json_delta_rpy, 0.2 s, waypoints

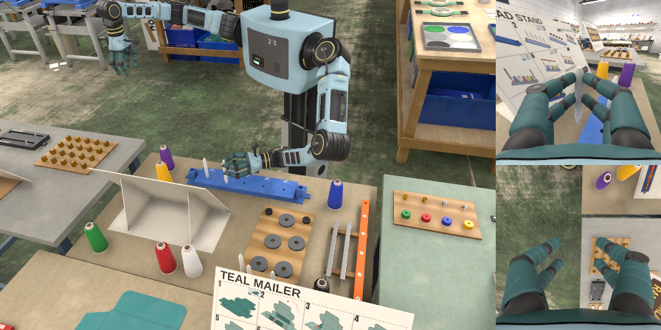R 435 -481 410, 0 0 -100, 86 51 0, 49, tips 19 -33 131, 19 33 131, -19 33 131, -19 -33 131. L 368 15 134, 84 -54 0, -54 -84 -1, 6, tips 19 12 129, 19 -10 131, -19 -11 130, -19 12 130. Base. Camera 939 843 968, -49 -60 -64, -74 67 -7

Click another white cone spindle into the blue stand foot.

{"right": {"position": {"x": -0.1, "y": 0.1, "z": 0.2}, "thumb": {"thumb_x": 0.0, "thumb_y": -0.2, "thumb_z": 0.0}, "index": {"index_x": 0.0, "index_y": 0.4, "index_z": 0.0}, "middle": {"middle_x": 0.0, "middle_y": 0.4, "middle_z": 0.0}, "ring": {"ring_x": 0.0, "ring_y": -0.4, "ring_z": 0.0}}, "left": {"position": {"x": -23.5, "y": -38.0, "z": -7.1}, "rotation": {"roll": 0.1, "pitch": 0.0, "yaw": -6.4}, "grip": 0.00, "thumb": {"thumb_x": 0.0, "thumb_y": -21.3, "thumb_z": -11.4}, "index": {"index_x": 0.0, "index_y": 33.0, "index_z": -22.8}, "middle": {"middle_x": 0.0, "middle_y": 33.3, "middle_z": -22.5}, "ring": {"ring_x": 0.0, "ring_y": -33.7, "ring_z": -22.0}}, "base": {"forward": -0.1, "left": -0.1, "turn_left": 0.0}}
